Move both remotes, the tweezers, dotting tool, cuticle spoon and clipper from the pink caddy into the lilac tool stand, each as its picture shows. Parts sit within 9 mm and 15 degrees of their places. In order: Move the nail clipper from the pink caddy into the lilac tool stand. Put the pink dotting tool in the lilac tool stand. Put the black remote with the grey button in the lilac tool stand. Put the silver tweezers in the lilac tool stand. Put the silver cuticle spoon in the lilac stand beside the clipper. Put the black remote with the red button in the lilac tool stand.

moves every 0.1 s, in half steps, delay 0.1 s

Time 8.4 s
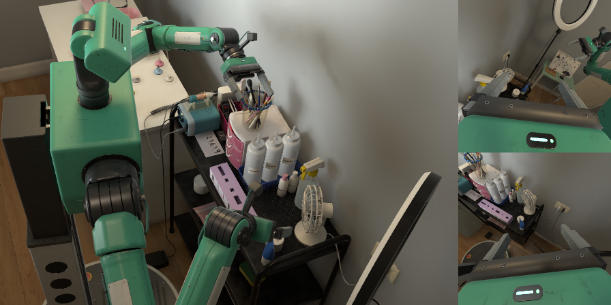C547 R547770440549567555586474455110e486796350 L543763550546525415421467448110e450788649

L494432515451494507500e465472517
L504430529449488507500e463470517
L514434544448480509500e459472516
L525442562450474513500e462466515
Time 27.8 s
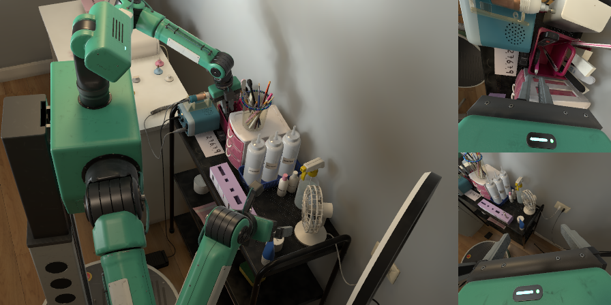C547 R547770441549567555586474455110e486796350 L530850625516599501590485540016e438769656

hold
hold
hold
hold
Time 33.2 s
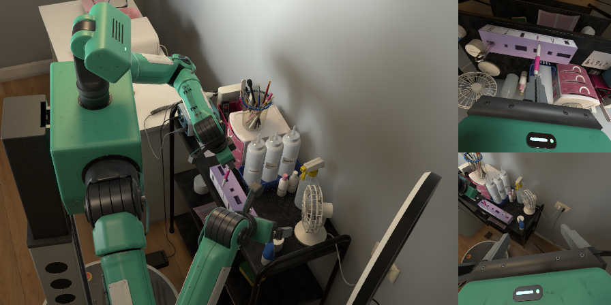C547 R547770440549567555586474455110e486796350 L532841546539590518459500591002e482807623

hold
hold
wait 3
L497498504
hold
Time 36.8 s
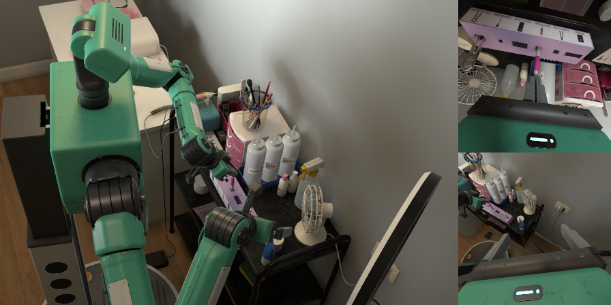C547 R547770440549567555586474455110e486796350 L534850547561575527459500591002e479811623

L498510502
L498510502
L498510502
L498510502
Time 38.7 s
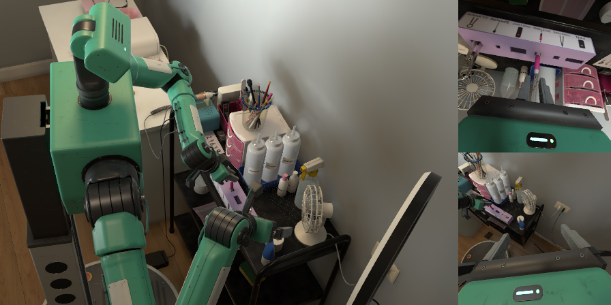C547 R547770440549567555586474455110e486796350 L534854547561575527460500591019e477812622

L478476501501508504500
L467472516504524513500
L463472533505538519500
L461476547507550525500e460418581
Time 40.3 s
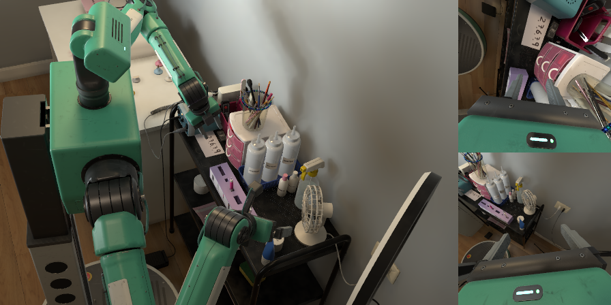C547 R547770440549567555586474455110e486796350 L513842591533593514585464539051e440765657

L488494573533558511500
L490496571533558511500
L494498570529558512500
L499502564522558513500
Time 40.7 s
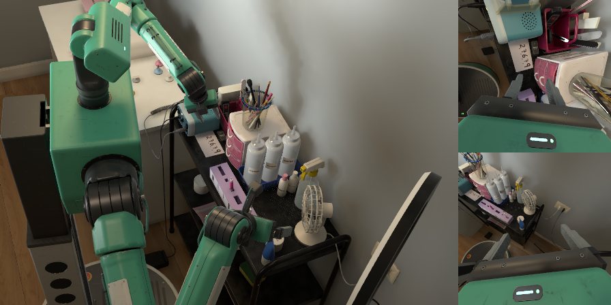C547 R547770440549567555586474455110e486796350 L511841609533592521594470485051e429760658

L508506560518558517500
L515510553511558520500
L523516548505558521500
L530522543501558524500e528492502
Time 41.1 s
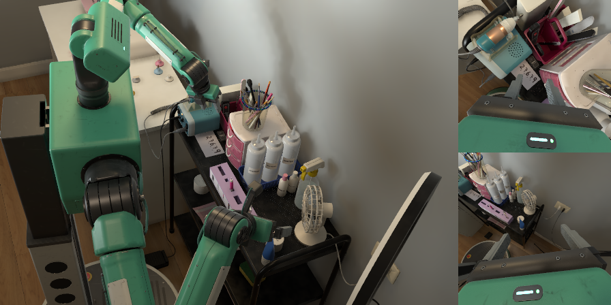C547 R547770440549567555586474455110e486796350 L514844621528595515581486443051e425758658

L535524537498556530500e550496501
L540522532494554529500
L536526527492548529500
L531522525492542525500
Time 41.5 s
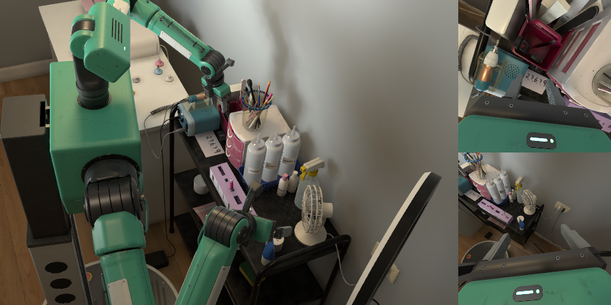C547 R547770440549567555586474455110e486796350 L522849628512599504558496419051e437759657

L525516520495536521500
L518512515496528516500
L513508510496522512500
L509504507499514508500
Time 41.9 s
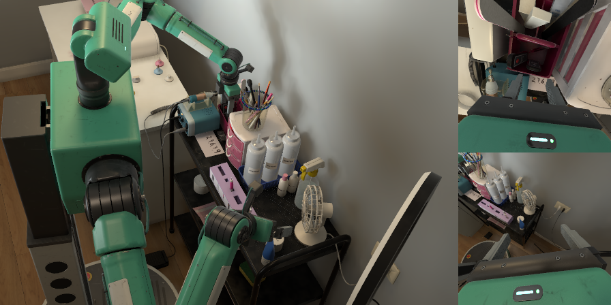C547 R547770440549567555586474455110e486796350 L527853633496600498535499406051e447760656

L505502505499508504500
hold
hold
hold
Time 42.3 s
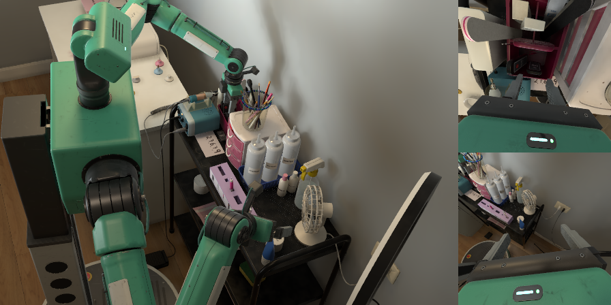C547 R547770440549567555586474455110e486796350 L528854633494600498531500405051e449761656

hold
hold
L498498498
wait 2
L500512500
L502526502
L502538502
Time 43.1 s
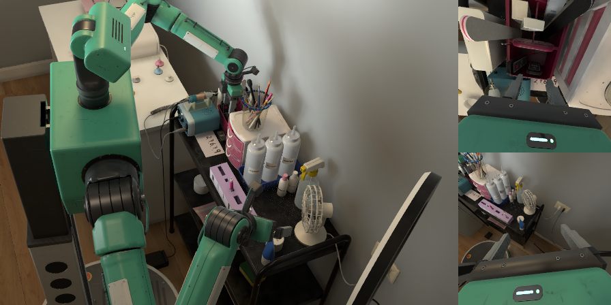C547 R547770440549567555586474455110e486796350 L529857633495600498532500405051e450762655

L500542502
L498540502
L496536499
L496526499502500498500
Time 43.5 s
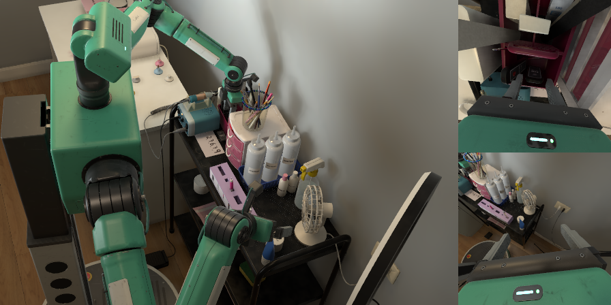C547 R547770440549567555586474455110e486796350 L529866634494600498532500405051e452765654

L496516499
L498508498
hold
hold
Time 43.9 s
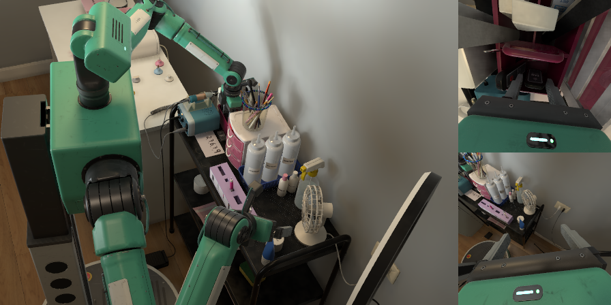C547 R547770440549567555586474455110e486796350 L529869634495600499532500405051e453766654

L498498500500500500487
hold
hold
hold
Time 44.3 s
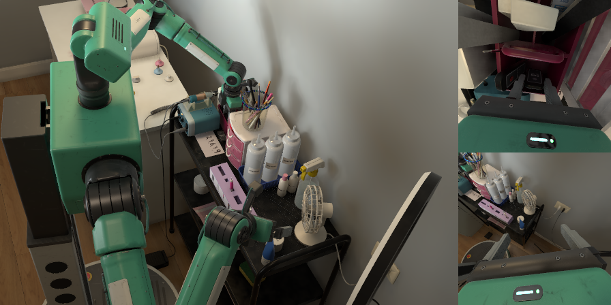C547 R547770440549567555586474455110e486796350 L529869634495600499532500405041e453766654

hold
L498498498500500500494
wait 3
L500484500
L500470500
L500460500e495482503
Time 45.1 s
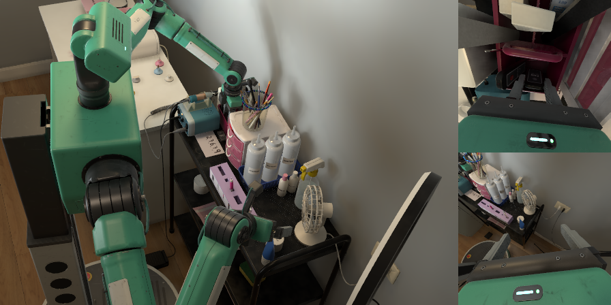C547 R547770440549567555586474455110e486796350 L529866634495600499531500405041e452765654

L500452502e495480503
L500438500e485476506
L496426497
L493420495500492498500
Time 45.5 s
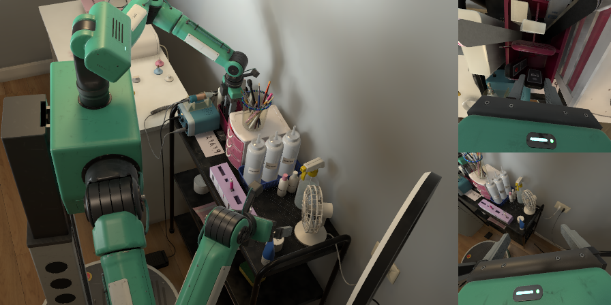C547 R547770440549567555586474455110e486796350 L529853634495600499531500405041e449760656

L488426488499484494500
L479448477500468486500
L472472468501452478500
L467486463502442474500
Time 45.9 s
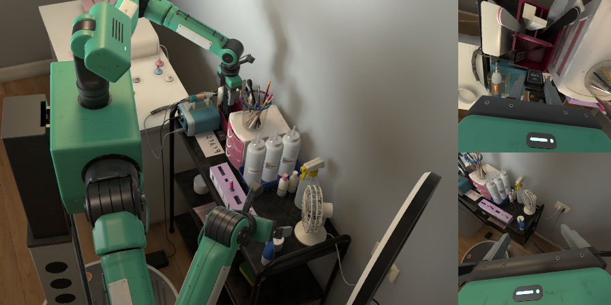C547 R547770440549567555586474455110e486796350 L525842629505600500553497415041e438757657

L465490461502438474500
L467490463502438474500
L467490463500438474500
L469490461498438473500
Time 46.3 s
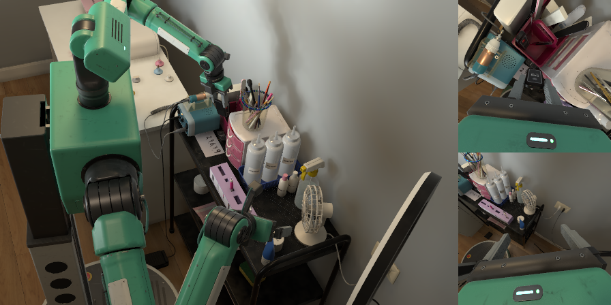C547 R547770440549567555586474455110e486796350 L517839620526596509586482452041e426757658

L469492459497438477500
L474494458493438479500
L478496454489438480500
L484498453484438482500e526508500
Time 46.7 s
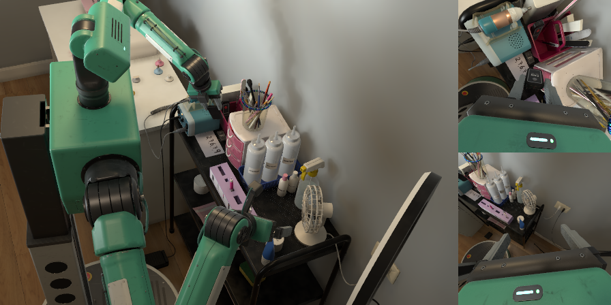C547 R547770440549567555586474455110e486796350 L512838611534592518594466497041e425758658

L486500454482438483500e535510499
L491500450478440485500e534512501
L495502447474440484500e541516498
L500504445470442484500e541520494
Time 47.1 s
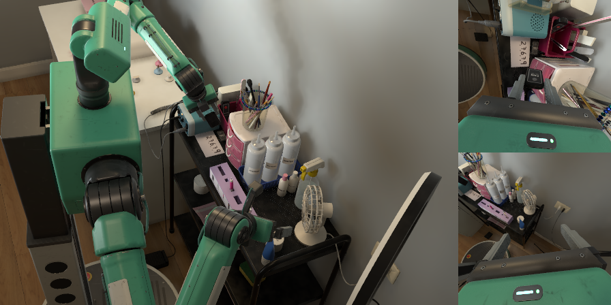C547 R547770440549567555586474455110e486796350 L511838601537591519583459538041e433761658

L502506446470442486500e543522494
L506508446469440490500e549526493
L507510449471440492500e556530488
L509514449472440496500e561534484
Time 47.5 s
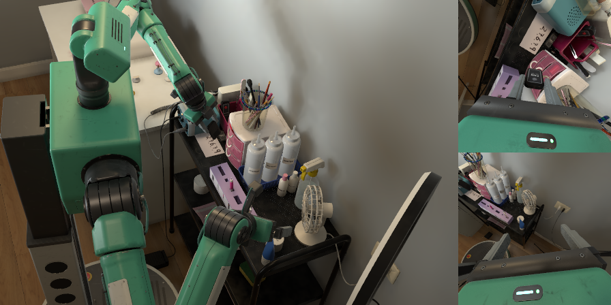C547 R547770440549567555586474455110e486796350 L513841588536592516548467581041e443767656

L513514451474440498500e566534479
L515520454475438505500e568534477
L516522456475438508500e562536475
L516524456476440511500e561536470
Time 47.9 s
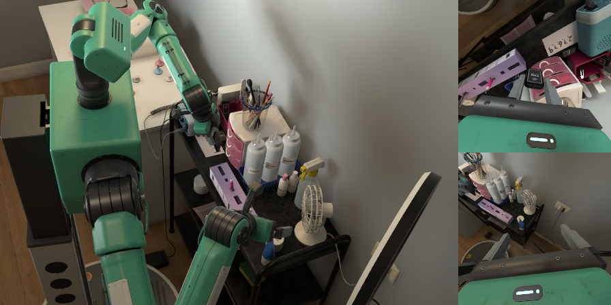C547 R547770440549567555586474455110e486796350 L517846578525596513506485599041e457774652

L518524458478444513500
L516522462480450511500
L513518467484456510500
L510512475487466508500
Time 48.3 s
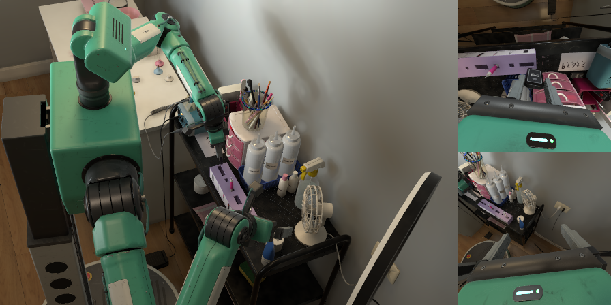C547 R547770440549567555586474455110e486796350 L520850571514599508474496596041e466781646

L509510481489474507500
L506506487493482503500
L501504492496490501500
hold
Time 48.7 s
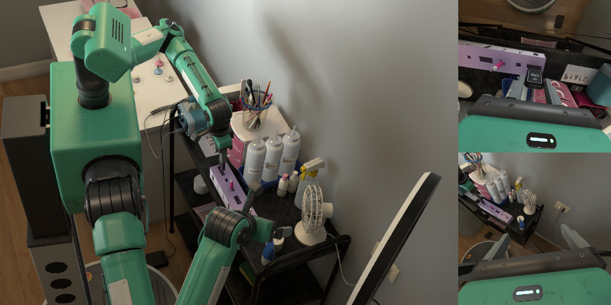C547 R547770440549567555586474455110e486796350 L522852567510599504460500592041e469784644

L498498500
L498498500500500500500
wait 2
L498502500
L498506500
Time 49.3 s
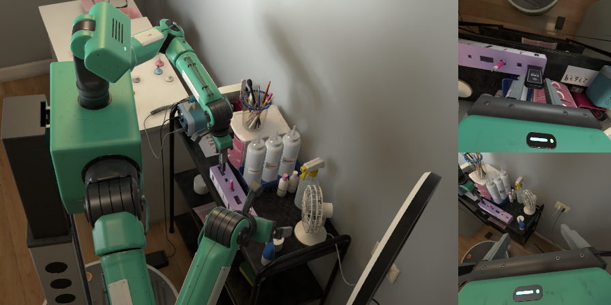C547 R547770440549567555586474455110e486796350 L522852567509599504460500592041e469784644

L498510500502498500500
L498510500
L498510500
L498510500
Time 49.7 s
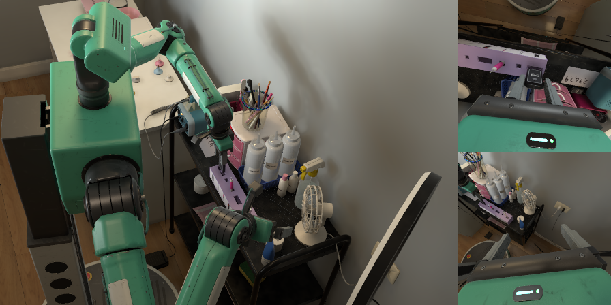C547 R547770440549567555586474455110e486796350 L522854567509599505459499591041e469785643

L498508500
L498508500
L498510502
L498510502
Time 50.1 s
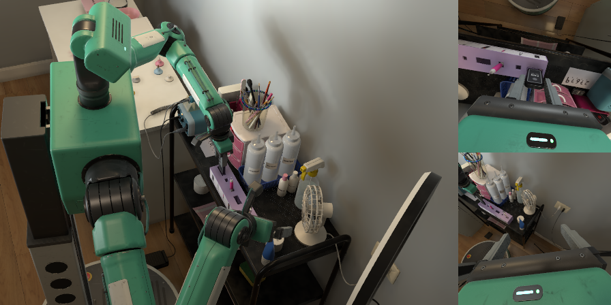C547 R547770440549567555586474455110e486796350 L522857567509599505459499591041e469787643

L498510502
L500510500
L500508500
L498508500
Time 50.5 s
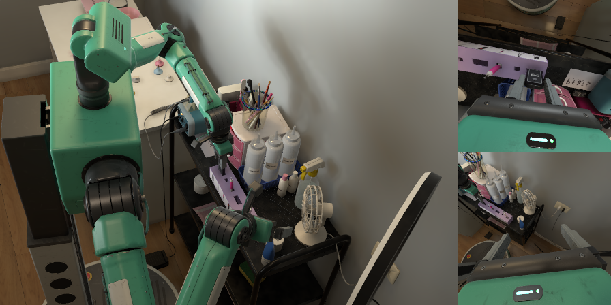C547 R547770440549567555586474455110e486796350 L522859567509599505459499591041e469788643

L498510500e504498499
L498510500
L500508502
L498508502
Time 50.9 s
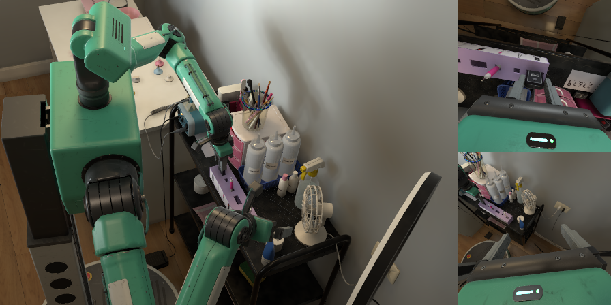C547 R547770440549567555586474455110e486796351 L522862567509599505459499591041e470788642

L498504502
hold
hold
hold
L498500500500500502513
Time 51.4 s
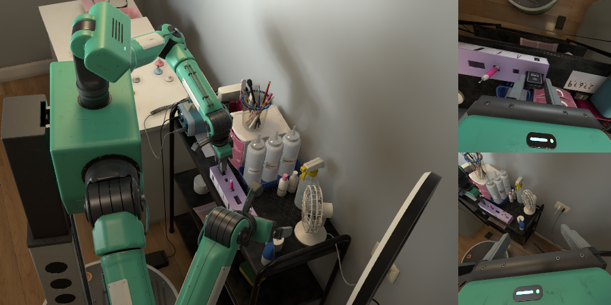C547 R547770440549567555586474455110e486796351 L522863567509599505459499591041e469788642

hold
hold
hold
L498496502
L498484500
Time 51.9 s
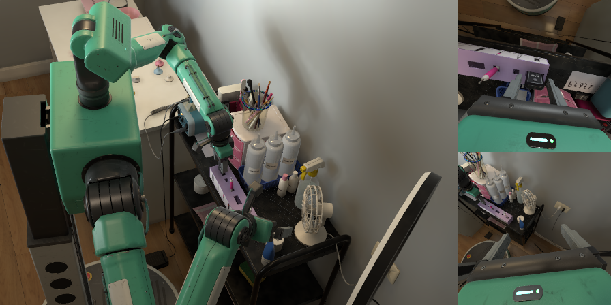C547 R547770440549567555586474455110e486796350 L522863567508600505459499591054e470788642

L496472499500500498500
L492458503501502496500
L486450514503504492500
L475448547510510475500
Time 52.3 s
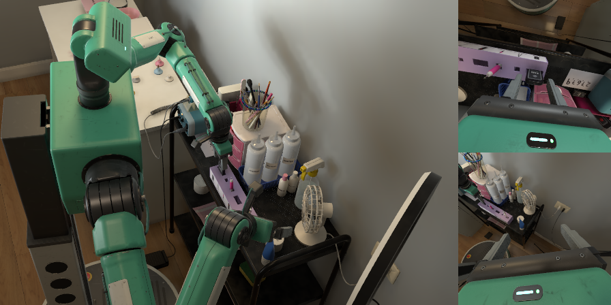C547 R547770440549567555586474455110e486796351 L522856568510599505460500592054e468785644

L464452584516518460463
L459458603519522464500
L464464610522522475500
L474472613522520489500
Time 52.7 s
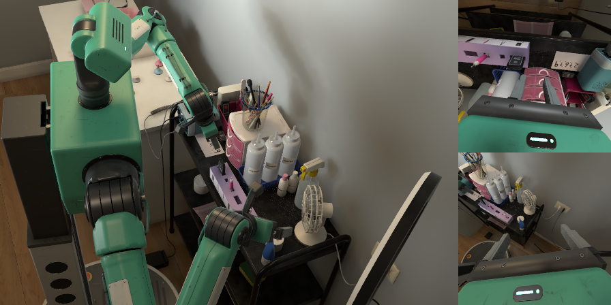C547 R546770440549567555586474455110e485796351 L514846586535593513472497596018e442773655

L483478617522520503500
L496488613523518507500
L505500606520518505500
L521514594516520498500
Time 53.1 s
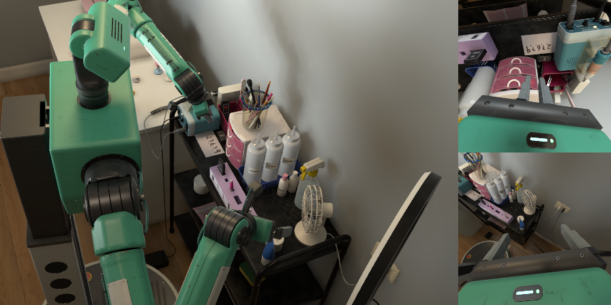C547 R547770440549567555586474455110e486796350 L512843610537590523487481597017e425763657

L539530582513520494500
L557546569510520489500
L567554556506520487500e528514500
L561550543502518488500
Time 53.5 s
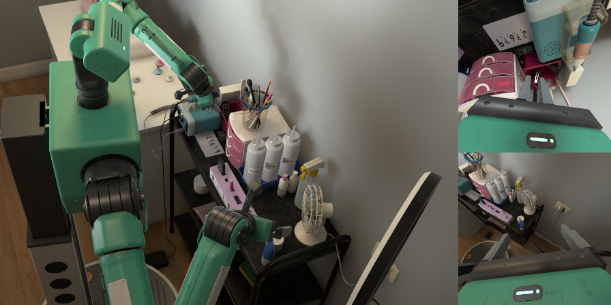C547 R547770440549567555586474455110e486796350 L524852629547585523502472596017e425763657

L552538532502514488500
L533526521501510492500
L519514511501506496500
L508506503
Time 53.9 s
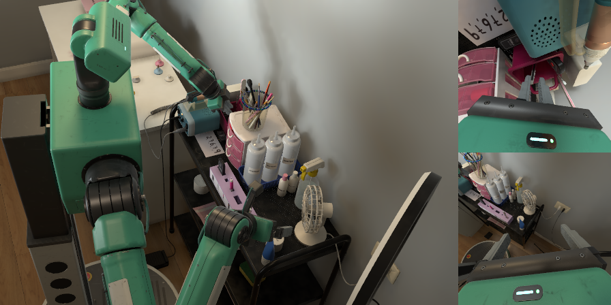C547 R547770440549567555586474455110e486796350 L532859635553582520508472596017e429766657

L502500498500500498500
L498498498
hold
L498500498
